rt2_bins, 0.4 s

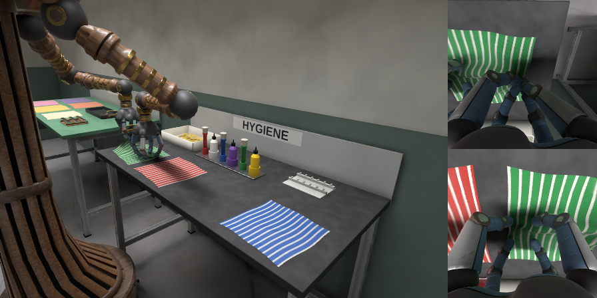R 450 -12 24, 0 0 -100, 71 71 0, 60, tips 0 -40 179, 40 0 179, -1 40 178, -40 0 179. L 446 179 64, 0 0 -100, -71 71 0, 0, tips 0 3 181, 15 0 172, 4 -11 174, -9 -6 183. Base. Camera -206 -1243 529, 66 67 -33, 72 -70 2

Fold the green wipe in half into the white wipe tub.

0 128 128 122 128 128 128 176 128 128 128 128 128 128 128 128 128 128 128 128 128 128 128 128 128 128 255 128 128 128 128 128 128 128 128 128 128 128 128 128 128 128
